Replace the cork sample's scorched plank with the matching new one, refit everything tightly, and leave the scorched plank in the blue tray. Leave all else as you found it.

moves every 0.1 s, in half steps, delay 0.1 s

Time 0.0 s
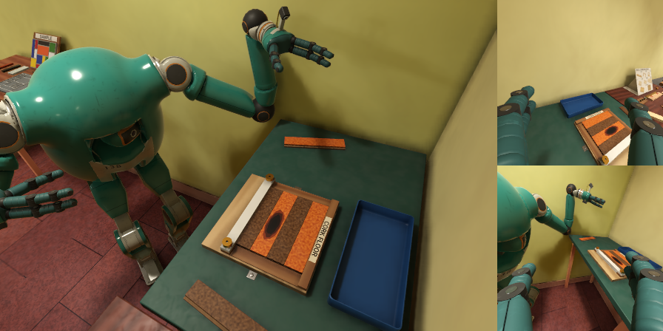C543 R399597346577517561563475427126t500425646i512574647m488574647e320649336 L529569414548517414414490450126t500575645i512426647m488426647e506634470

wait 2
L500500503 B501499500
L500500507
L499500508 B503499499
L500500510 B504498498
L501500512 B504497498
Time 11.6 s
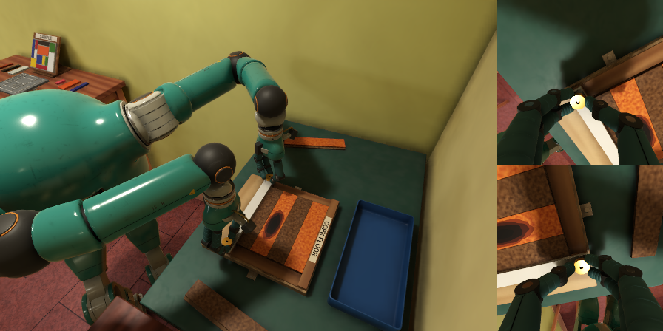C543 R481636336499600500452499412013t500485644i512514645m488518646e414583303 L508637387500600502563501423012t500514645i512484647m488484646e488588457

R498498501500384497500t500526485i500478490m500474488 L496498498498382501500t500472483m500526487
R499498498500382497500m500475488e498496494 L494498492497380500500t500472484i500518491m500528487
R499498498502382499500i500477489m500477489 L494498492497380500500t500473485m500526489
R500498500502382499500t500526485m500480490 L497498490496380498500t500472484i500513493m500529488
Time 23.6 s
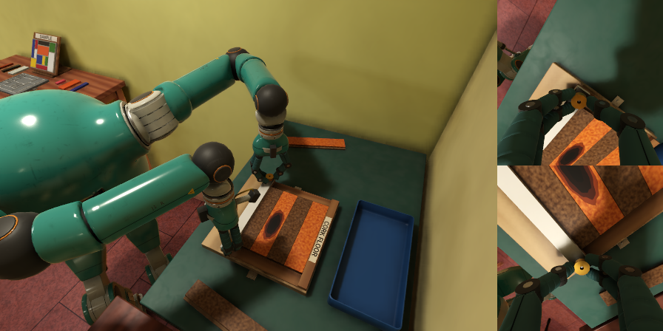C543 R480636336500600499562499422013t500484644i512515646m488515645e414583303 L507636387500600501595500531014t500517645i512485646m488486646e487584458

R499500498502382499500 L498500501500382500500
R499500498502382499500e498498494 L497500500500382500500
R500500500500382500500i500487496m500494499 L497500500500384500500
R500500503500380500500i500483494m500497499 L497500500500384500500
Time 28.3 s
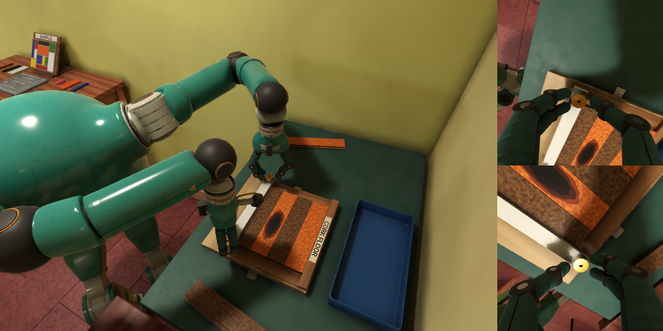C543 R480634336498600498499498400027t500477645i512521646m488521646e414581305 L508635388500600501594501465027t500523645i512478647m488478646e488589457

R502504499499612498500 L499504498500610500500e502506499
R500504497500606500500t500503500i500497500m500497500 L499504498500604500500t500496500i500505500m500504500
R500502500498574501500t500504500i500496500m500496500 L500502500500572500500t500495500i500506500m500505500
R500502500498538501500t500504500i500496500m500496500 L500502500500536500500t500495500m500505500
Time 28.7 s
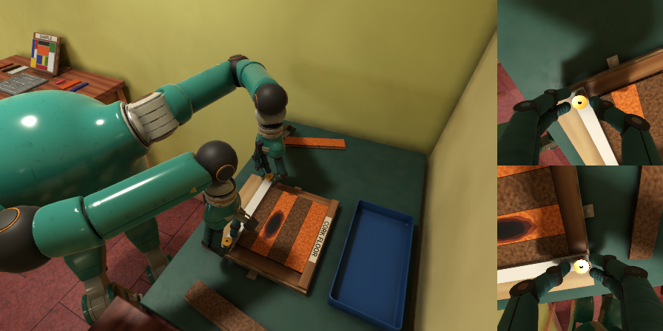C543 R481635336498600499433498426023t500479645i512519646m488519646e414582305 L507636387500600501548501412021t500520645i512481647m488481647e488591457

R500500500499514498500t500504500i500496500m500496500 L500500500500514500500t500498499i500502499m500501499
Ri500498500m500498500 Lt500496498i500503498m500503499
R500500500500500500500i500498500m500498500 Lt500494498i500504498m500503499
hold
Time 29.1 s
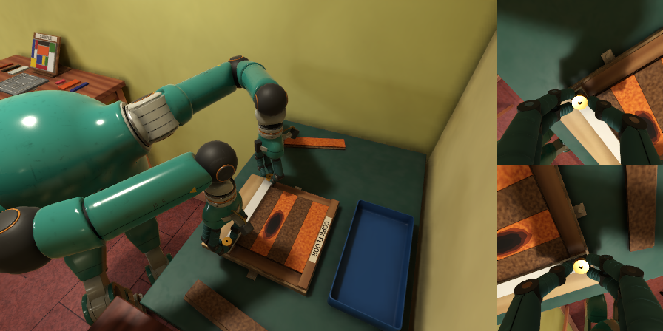C543 R481635336498600499428498430017t500482645i512517646m488516646e414582305 L507636387500600501542501409016t500518645i512485645m488484646e488591457

Rt500505498i500497499m500497499 Lm500503499
R500500500500492500500t500506498i500496499m500496499 L498500501500492500500
R498500501500450500500t500506498i500495499m500495499 L498500501500452500500i500502500
R498500501501406502500e497494500 L501500502500408500500t500494498
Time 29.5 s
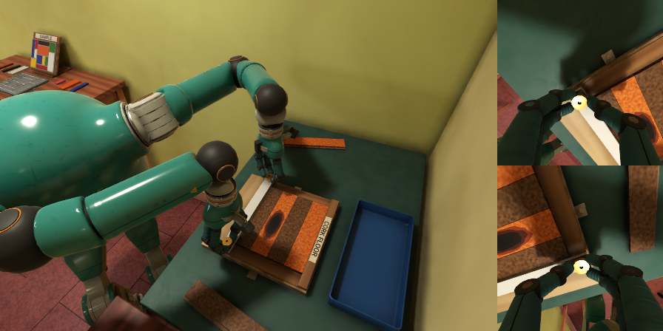C543 R481635336498600499440498420015t500483645i512516646m488515646e414582305 L507636387500600501556501417015t500518645i512486645m488484646e488591457

R498500501503386500500 L501500502500386500500
R497498500503384500500 L500500503500382500500m500503499
R497500500503382500500 L500500503502382499500i500503499m500504499
R497500500501382502500e499498498 L501500502502382499500e498484501
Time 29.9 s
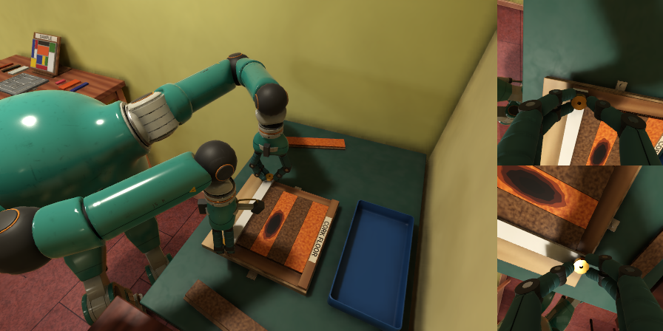C543 R480635336498600499521499402015t500483645i512515646m488515646e414582304 L507636388500600501599501488015t500517645i512486646m488484646e487589458

R497500500501382502500 L501500502500382500500
R499500498503382500500 L500500503499382498500
R499500498503382500500 L501500502500382497500e495484504
R499500498501382502500 L500500500502384499500
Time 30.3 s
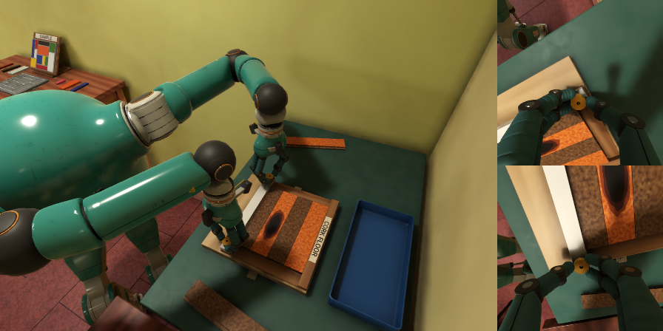C543 R480635336499600499593501464015t500483645i512515647m488515647e414582304 L507636388500600502565499576014t500516645i512485646m488483646e487586458

R500500497501382502500e500496500 L500500500500382500500
R500500497503382500500t500505499m500497499 L501500502500382500500
R500500497503382500500t500504499i500497499 L501500502499382498500e494482502
R500500497501382502500 L501500502502382499500
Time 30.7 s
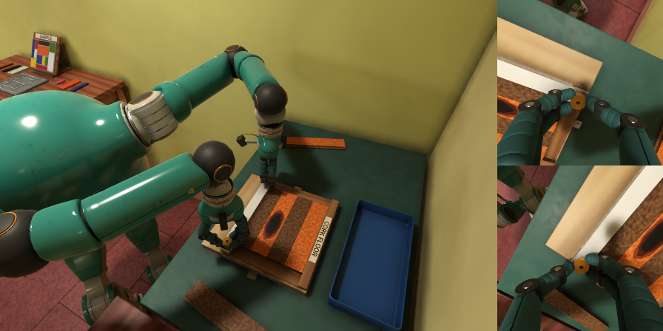C543 R480635335499600499592501540015t500483645i512515647m488515647e414582303 L507636388499600501494499600015t500516645i512485646m488483646e486583458

R502500499501382502500t500503499 L501500502502382499500t500497499i500505499m500506499
R502500499503382500500i500498499m500498499 L501500502500382500500
R502500499503382500500t500502499e499496498 L501500502499382498500
R503500500500382500500 L501500502502382499500i500505498m500505498
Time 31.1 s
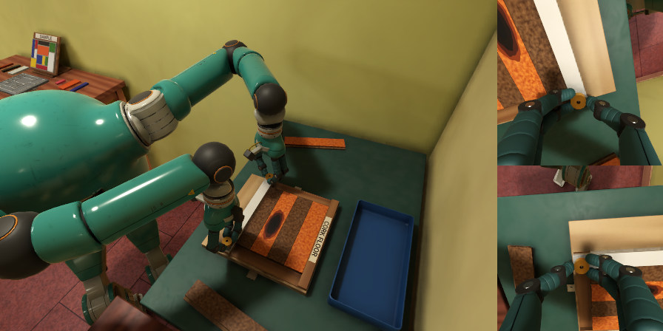C543 R480635335499600500528501596015t500483645i512516646m488516646e414583303 L507636387499600501419499559015t500517645i512485646m488484646e485580458

R503500500500382500500t500503499i500497499 L501500502502382499500e502500499
R503500500503382500500t500505498i500495498m500496498 L501500502500382500500
R501500502503380500500 L500500503500382500500
R501500502501382502500t500505498e498496504 L500500503502382499500
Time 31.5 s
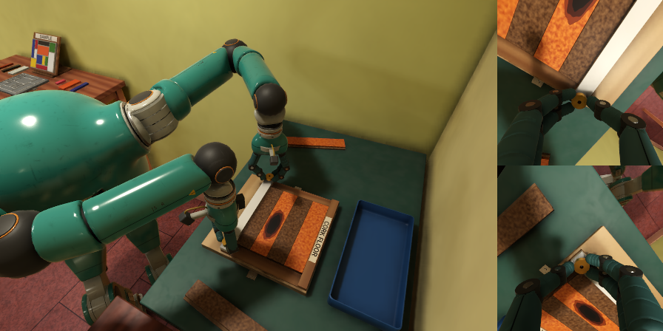C543 R481635335499600500444499583015t500484645i512516646m488516646e414583304 L507636387499600501403500475015t500517645i512486646m488485646e486579458

R502498503501382502500m500495499 L500500503502382499500t500495498i500503499m500503499e498496501
R502498503502382499500 L500500503500382500500e501518502
R500500503503382500500 L501500502500382500500
R500500503503388500500t500504499i500497499m500497499 L501500502500390500500t500496499m500502500
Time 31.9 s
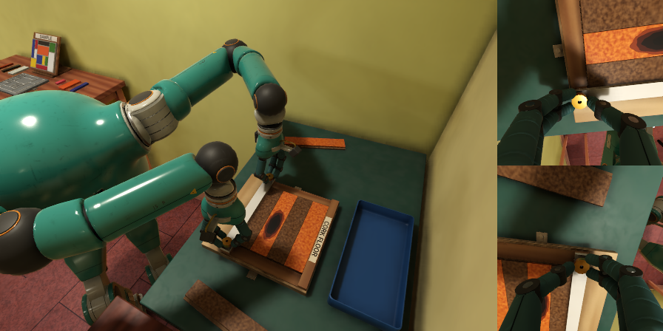C543 R481635336498600500400498509014t500484645i512515646m488515646e414583305 L507636387500600501457501410015t500518645i512486646m488485646e486580458

R500500503500422500500t500501500i500499500m500499500 L498500501500424500500t500498500i500501500m500501500
R498498501500460500500t500499500i500501500m500501500 L498500501500462500500t500501500i500499500m500499500
R500498500500486500500t500498500i500502500m500502500 L498500501500486500500t500502500i500497500m500498500
R500500500t500497500i500503500m500504500 Lt500503500i500496500m500496500
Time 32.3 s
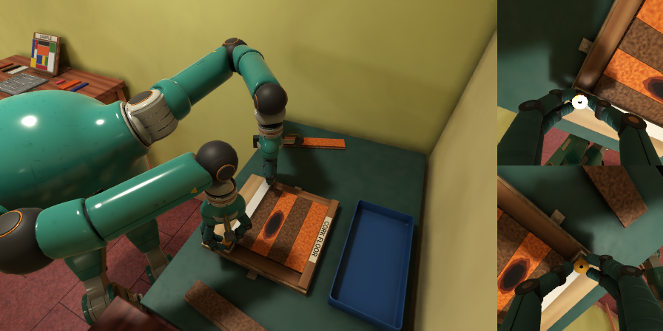C543 R481635336498600499404498471018t500482645i512517646m488516646e414583305 L507636387500600501493501400018t500519645i512485646m488484646e486579458

R500500500500500500500t500497500i500504500m500504500 Lt500503500i500496500
Rt500497500i500503500
Ri500502500m500502500 Li500497500m500498500
R500500500500508500500t500498500i500502500m500502500 L502500499500508500500i500497501m500498500
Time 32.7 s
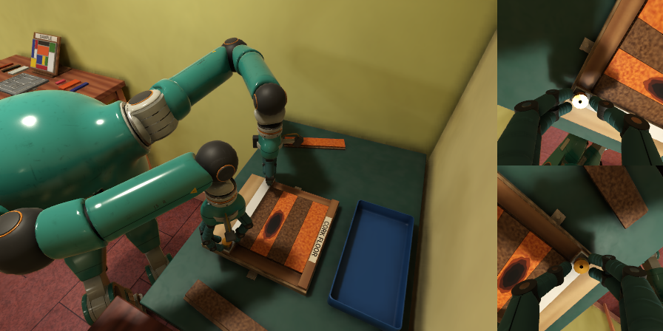C543 R481635336498600499404498471024t500479645i512520646m488520647e414583305 L507636387500600501493501400024t500522646i512481646m488481646e486579458

R500498500500550500500e499494498 L500498500500548500500m500498500
R500498500497592500500 L499496498500592500500
R499496498497612500500 L499496498500612500500i500499500
R499498498499618498500 L499496498500618500500i500499500
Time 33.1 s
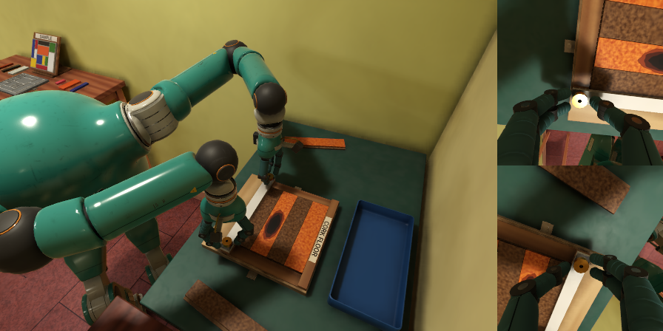C543 R481634336498600499404498527027t500477645i512522646m488522647e414583305 L507635387500600501441500420026t500522646i512479647m488479646e486581458

R500500497499618498500e499496496 L497498500500618500500
R499500498498618501500 L497500500500618500500
R497500500498618501500 L498500501500618500500
R498500501497618500500 L501500502500616500500
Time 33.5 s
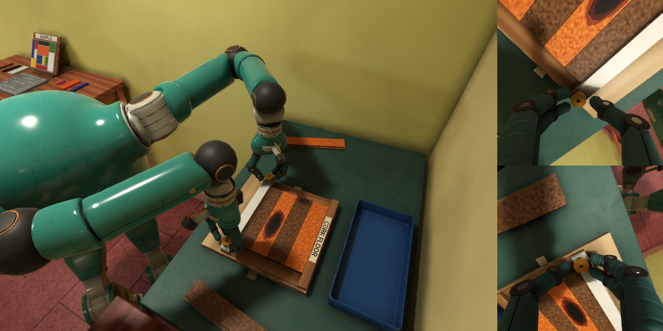C543 R480634335498600500471500596027t500477645i512522646m488522647e414583304 L507635387500600501400500506027t500522646i512478647m488479646e487585458

R499500498497618500500e498494497 L501500502500616500500e502510499
R498500501499618498500 L501500502500618500500
R498500501499618498500 L501500502500618500500
R498500501498618501500 L501500502500618500500
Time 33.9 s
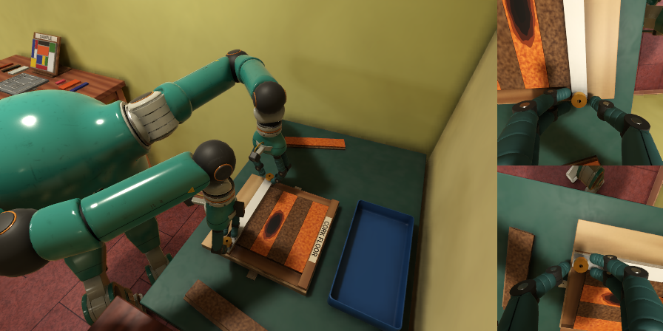C543 R480634336499600499545501589027t500477645i512522646m488522647e414582303 L507635387500600500432500573027t500522646i512478647m488479646e487588458

R499500498498618501500e500496500 L501500502500616500500e500504500
R498500501497618500500 L500500500500616500500e497484502
R498500501497618500500 L502500499500618500500
R500500503499618498500 L502500499500618500500e502500499
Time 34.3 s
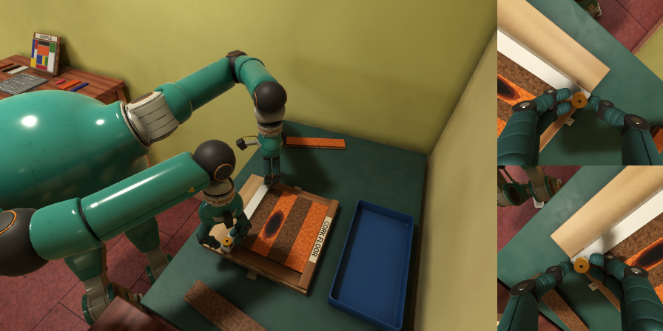C543 R480634336498600499599502511027t500477645i512522646m488522647e414582304 L507635387500600500524500597027t500522646i512478647m488479646e487588458

R501500502499618498500 L502500499500618500500
R501500502497620500500e501492504 L502500499500618500500
R501500502497620500500 L502500499500618500500e502494499
R501500502497618500500 L502500499500616500500e500486500
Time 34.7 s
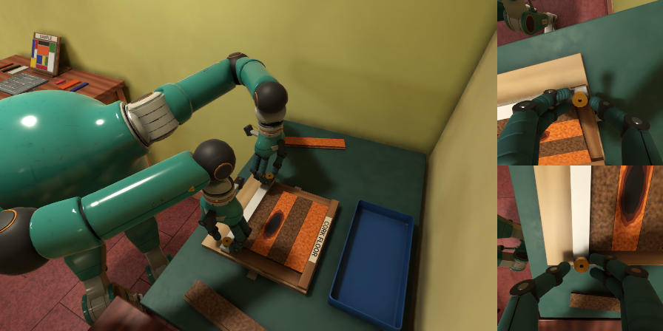C543 R480634336498600499578500438027t500477645i512522646m488522647e414581304 L507635387499600500585500553027t500522646i512478647m488479646e487588458

R500500500499616498500 L500500500500616500500
R500500500499618498500 L499500498500618500500
R503502500497618500500 L499502498500618500500e505508494
R503504500498618501500 L500504497500618500500
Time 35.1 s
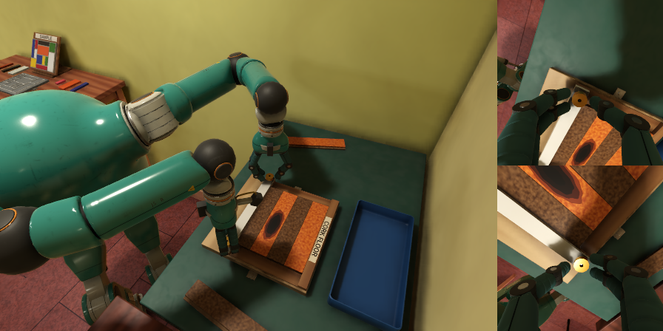C543 R480634336498600499502499400027t500477645i512522646m488522647e414581304 L507635387499600501595501469027t500522646i512478647m488479646e488589457

R500504500497618500500e502500503 L500504500500616500500
R502504499497610500500t500504500i500496500m500496500 L499504498500610500500t500496500i500504500m500503500
R502502499499576498500t500505500m500495500 L499502498500578500500t500495500i500505500m500504500
R500502500500540500500t500505500i500496500m500495500 L500502500500538500500t500495500i500505500m500504500
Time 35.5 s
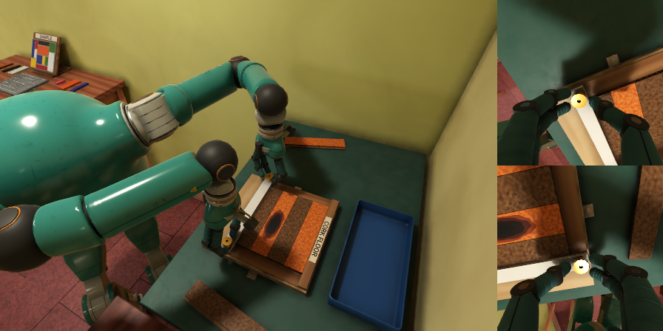C543 R481635336498600499433498426022t500480645i512519646m488519647e414582305 L507636387499600501548502412021t500519646i512481647m488481646e489592456

Rt500501500i500499500m500499500 L500500500500514500500t500499500i500501500m500499500
R500500500500504500500t500504498i500497499m500497499 Lt500496499i500503499m500502500
R500500500t500506498i500496499m500496499 Lt500494498i500504499m500504499
Ri500496499 Lt500496499i500503499m500503500
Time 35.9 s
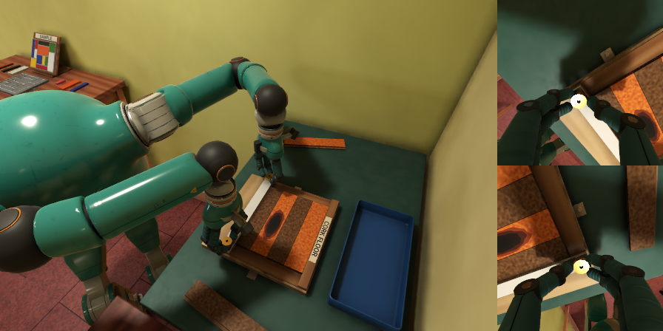C543 R481635336498600499428498431016t500483645i512517646m488516646e414582305 L507636387499600501543502410016t500517645i512483646m488483646e489592456

R500500500500490500500 L500500500500492500500
R498500501500450500500e499494498 L501500502500450500500i500503499e496490505
R498500501503408500500i500496499m500497499 L501500502500408500500
R497500500503386500500t500505498 L501500502500388500500
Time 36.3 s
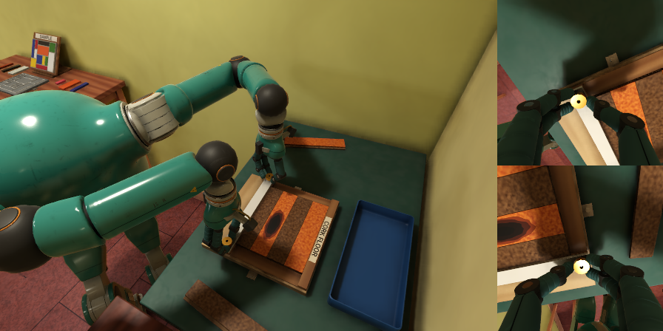C543 R480635336498600499457498410015t500483645i512517646m488515646e414581305 L507636387499600501571501430016t500517645i512484646m488484646e488590457

R497500500503382500500 L501500502502384499500
R497500500500382500500t500506498e502496499 L500500503502382499500
R498500501503382500500 L498500501500382500500e495486504
R499498498503382500500 L498498501499382498500t500496498m500502499
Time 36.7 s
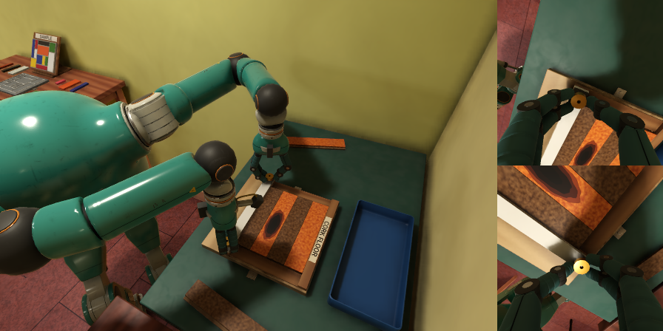C543 R480635336498600499542500409015t500484645i512517646m488515646e414581304 L508636387499600501600501510016t500517645i512484646m488484646e488588457

R499500498503382500500 L498500501500382500500t500495498i500503499
R499500498503382500500 L498500501500384500500t500494498m500503499e495484504
R499498498503382500500 L498500501500384500500i500504499
R499500498503382500500 L496500501500382500500
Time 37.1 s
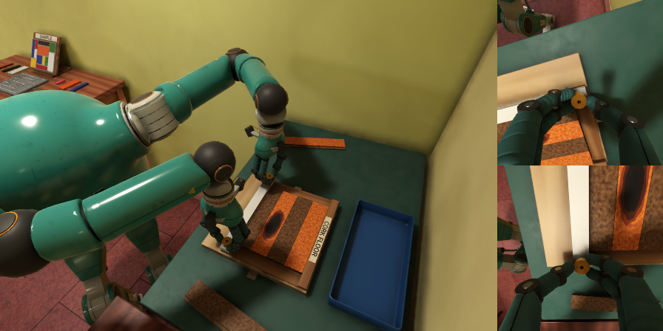C543 R480635336498600499597501475015t500484645i512516646m488515646e414582303 L507636387500600501557499582015t500517645i512484646m488485646e487585458

R500500500501380502500e498498501 L497498500500382500500t500494498
R500500500500380500500 L497498500500384500500i500503499
R502498499503382500500 L496500498500384500500e497482502
R502498499503382500500 L496500498500382500500
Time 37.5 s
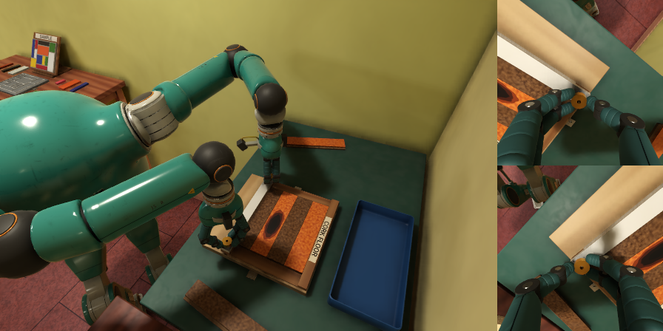C543 R480635335498600499581502559015t500484645i512516646m488515646e414582303 L507636388500600501473499596015t500517645i512485646m488485646e486582458

R501500502503382500500 L498500497500382500500
R501500502503382500500e502500503 L498500497499384498500
R501500502501382502500 L498498497499384498500e496482501
R501500502500382500500 L498498497500382500500e500492500
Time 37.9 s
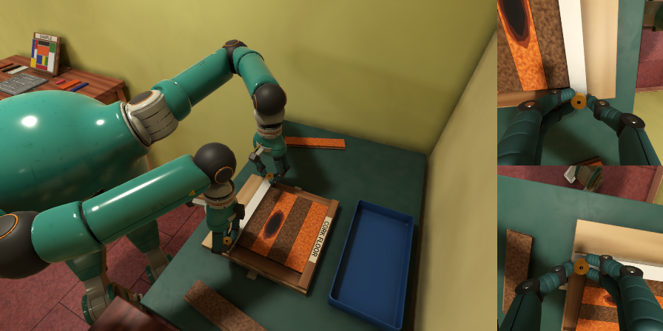C543 R480635335498600499506501600015t500483645i512516646m488515646e414583303 L507636388500600501409500541015t500516645i512484646m488484646e485579458

R501500502503382500500 L499500496500382500500e506510498
R501500502503382500500 L500500497499384498500
R500500503503380500500 L500500497499384498500
R500500503501380502500 L502500496500382500500
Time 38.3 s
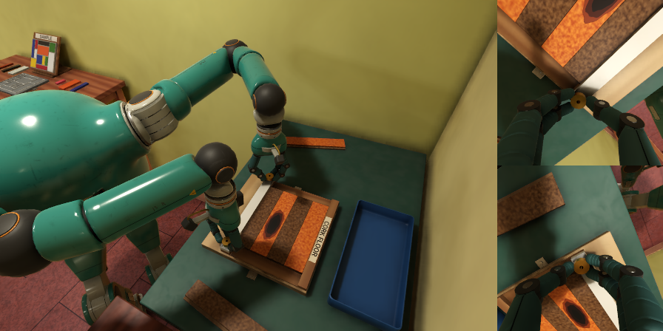C543 R481635335498600500427499568015t500483645i512516646m488515646e414583304 L506636387500600501410500456015t500516645i512484646m488484646e486579458

R500500503501382502500e501494504 L502500496500382500500e505502496
R500498503503382500500 L502500499500382500500e503512500
R498498501503388500500t500504498i500498499 L502498499500390500500t500496498i500503499
R498500501500422500500t500501500i500499500m500499500 L502500499500424500500t500499500i500501500m500501500
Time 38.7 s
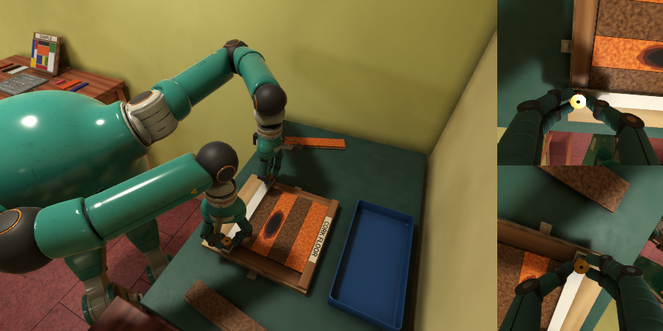C543 R481635336498600500401498488015t500483645i512516646m488515646e414583305 L507636387499600501474501403015t500516645i512484646m488484646e486580458

R498500501500462500500t500499500i500501500m500501500 L502500499500462500500t500501500i500499500m500499500
R500500500500486500500t500498500i500502500m500503500 L500500500500484500500t500502500i500498500m500498500
Rt500497500i500503500m500504500 L500500500t500504500i500497500m500497500
Rt500497500i500504500m500504500 Lt500504500i500496500m500496500
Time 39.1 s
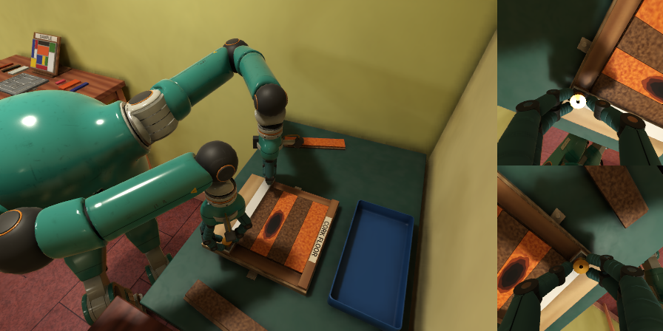C543 R481635336498600499404498471020t500481645i512518646m488517646e414583305 L507636387499600501492501400019t500518645i512481646m488482646e486579457

Ri500503500m500503500
R500498500500508500500t500498500m500503500 L500500500500508500500t500503500
R499498498500550500500i500501500 L500498500500550500500
R500496497499594498500i500501500 L498496501500594500500
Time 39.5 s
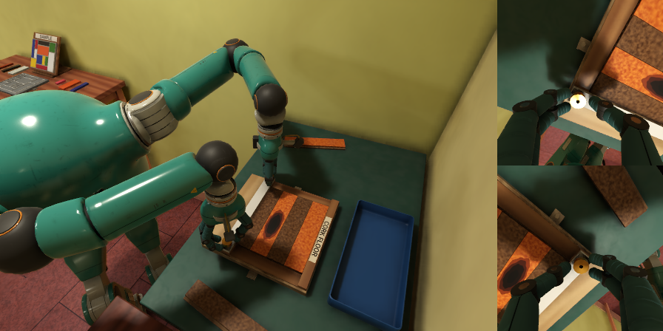C543 R481635336498600499401498486026t500478645i512521646m488521646e414583305 L507636387499600501477501403026t500522645i512479647m488479646e487580457

R500496497497614500500t500499500e500492500 L498496501500612500500
R499496498497616500500 L498498501500616500500
R499498498497618500500 L497500502500618500500
R499500498499618498500 L498500501498618501500
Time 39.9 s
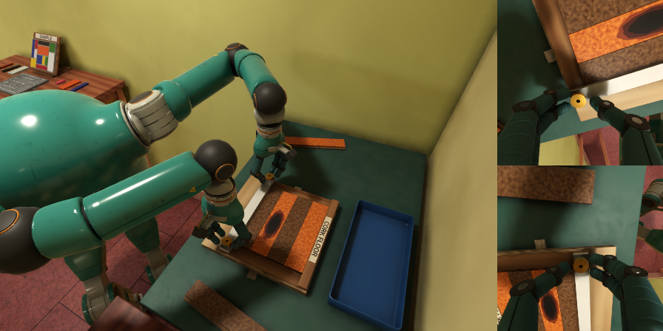C543 R481634335498600499425499566027t500477645i512521646m488521646e414582304 L506635387500600501411500454027t500523645i512478647m488479647e487583458

R498500501497618500500e500498500 L500500503498618501500
R498500501498618501500 L500500503500618500500
R498500501497618500500 L500500503500618500500e500508500
R497500500499618498500e502496496 L501500502500618500500
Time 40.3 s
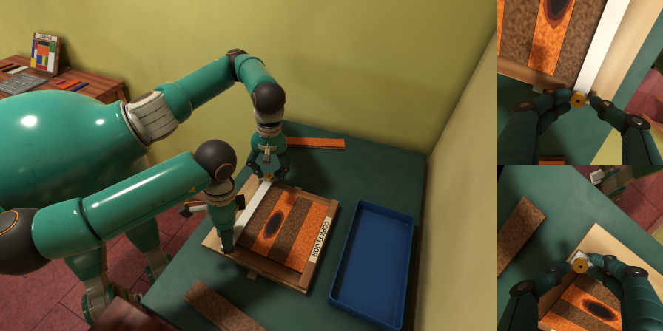C543 R480634336498600499514501599027t500477645i512522646m488521646e414582304 L506635387499600501413499549027t500523645i512478647m488479647e487587458

R497500500499618498500 L501500502500616500500
R500500500497618500500 L501500502498616501500
R500500500498618501500e501496502 L503500500498618501500e502500499
R498500501499618498500 L502500499500618500500e500484500
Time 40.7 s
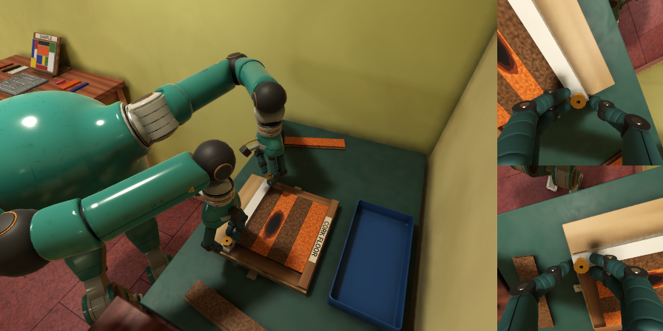C543 R480634336498600499579502561027t500477645i512522646m488521646e414582304 L507635388499600500471499596027t500523645i512478647m488479647e487589458

R498500501499618498500 L502500499500618500500
R500500500497618500500 L500500500500618500500e502504499
R501500502497618500500 L503500500500616500500
R500500503497618500500 L502500499500616500500e503502498
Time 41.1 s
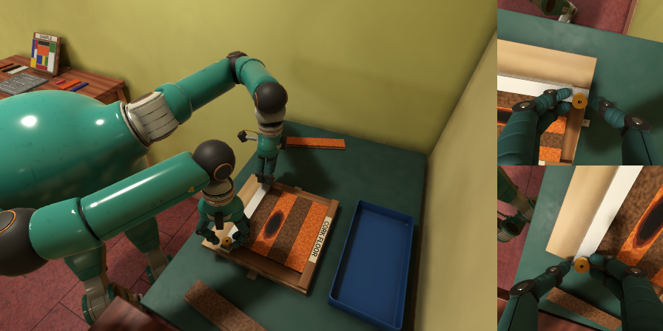C543 R480634336498600499597501478027t500477645i512522646m488521646e414581304 L507635388499600501555500584027t500523645i512478647m488479647e487589458

R500500503500618500500 L500500497500618500500e500484500
R501500502499618498500 L502500499500618500500
R503500500497618500500e501496504 L500500500500618500500
R501502502497618500500 L499500498500616500500e503510498
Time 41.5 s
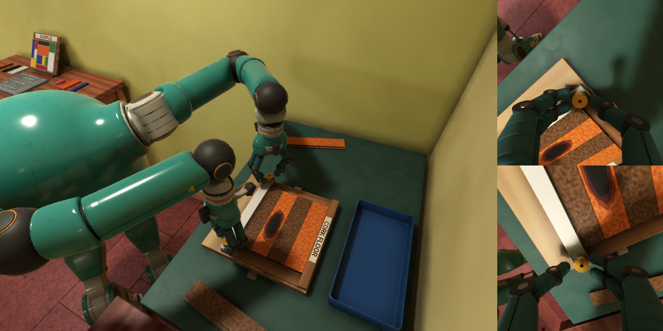C543 R480634336498600499545500411027t500477645i512522646m488521646e414581304 L507635387499600501599501511027t500523645i512478647m488479647e488588457

R501502502497618500500 L499502498500616500500
R502502499497618500500 L500504497500618500500
R502504499497618500500e497498500 L500504497498618501500
R502504499499610498500t500504500i500496500m500497500 L500504500500610500500t500496500i500504500m500504500e500508500
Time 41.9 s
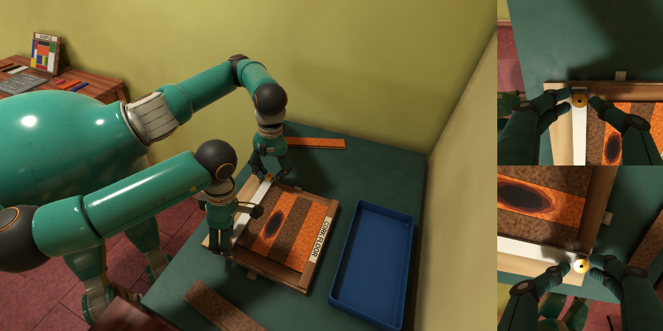C543 R480635336498600499459498409027t500477645i512522646m488521646e414581305 L507636387499600501572501431027t500523645i512478647m488479647e489591457

R500502500500576500500t500505500m500496500 L498504501500576500500t500495500i500505500m500505500
R500502500500538500500t500505500i500496500 L500502500500538500500i500505500
R500502500500514500500t500501500i500499500m500499500 L500500500500514500500i500501500m500501500
Rt500503499i500498500m500499500 Lt500495499i500503499m500503499
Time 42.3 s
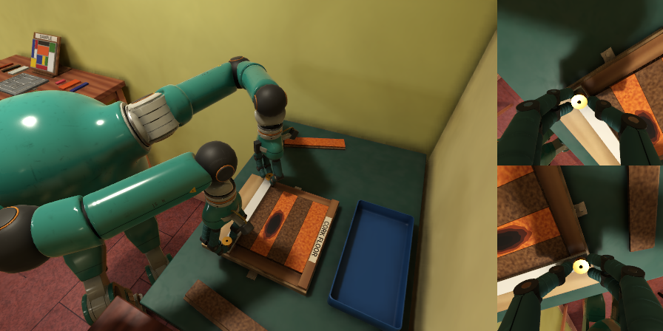C543 R480635336498600499429498430019t500482645i512518646m488518646e414581304 L507636387500600501542501409018t500518645i512483647m488483646e488592457

Rt500506498i500496499m500496499 Lt500494498i500504499m500504499
hold
R500500500500492500500t500506498i500496499 L500500500500492500500t500494498i500505499m500504499
R500500500500454500500m500498499 L500500500500454500500
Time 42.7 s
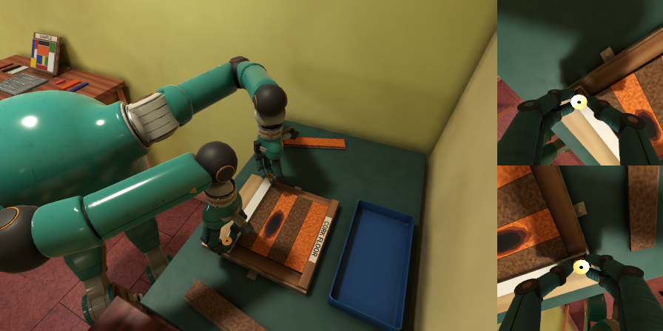C543 R481635336498600499433498425015t500483645i512517646m488515645e414581304 L507636387500600501547501412015t500517645i512484646m488485646e488592457

R498498501500414500500i500495498 L501500502500414500500t500494498
R498498501503394500500i500495499e499500498 L501500502500394500500
R497500500503390500500t500503499i500497499m500499500 L500500503500390500500
R497500500503390500500 L500500503500390500500
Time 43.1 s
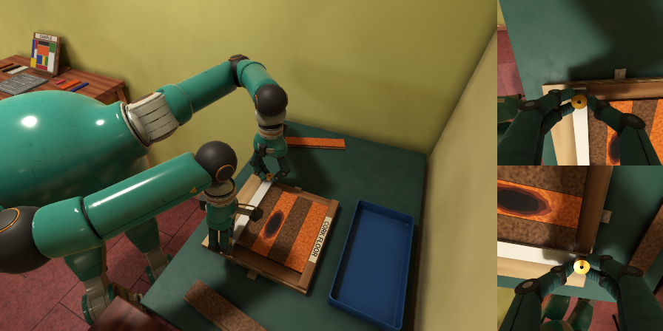C543 R480635336498600499495499400015t500483645i512516646m488515645e414582304 L507636387499600501592501461015t500517645i512485646m488486646e488590457

R499498498501388502500e497498500 L500500503500390500500
R500498500500388500500t500504499i500496499 L498500501501390502500
R500500500502390499500t500505499m500498500 L498500501501390502500
R499500498503390500500t500504499 L497500502500390500500
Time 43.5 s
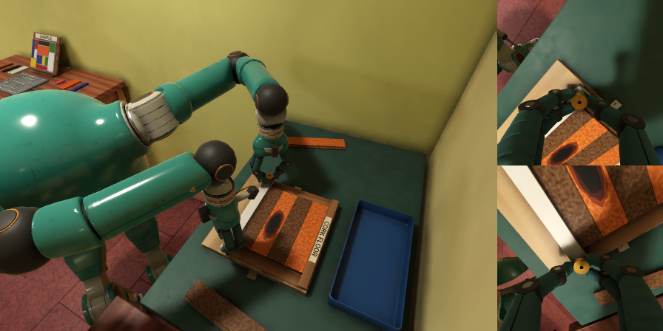C543 R480635336498600499570500429015t500483645i512516646m488515646e414582304 L507636387499600501591501541015t500517645i512485646m488486646e488588457

R499500498503388500500t500505498e499496498 L497500502502390499500e492482506
R500500500503388500500t500504498 L497500502500390500500
R500498500503390500500t500503499i500497500m500499500 L496500501500390500500
R500500500501390502500t500504499i500497499m500499499 L496500501500390500500
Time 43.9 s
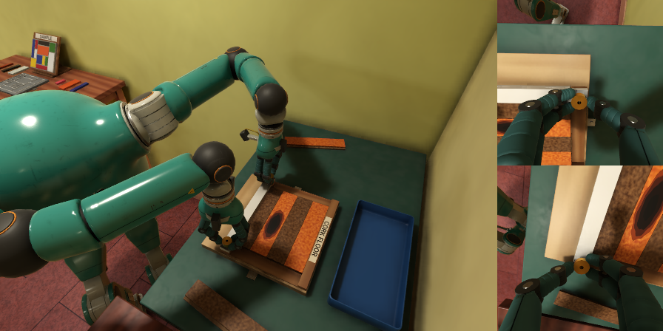C543 R480635336499600499600501503015t500483645i512516646m488515646e414582303 L507636388500600501532499595015t500517645i512485646m488485646e486585458

R500500500501388502500t500505498m500498499 L496500501500390500500
R500500500503388500500i500496498e500496500 L496500501500390500500e496482501
R500500500503390500500 L496500498500390500500
R498498501503390500500t500506498i500496499m500497499 L496500498500390500500
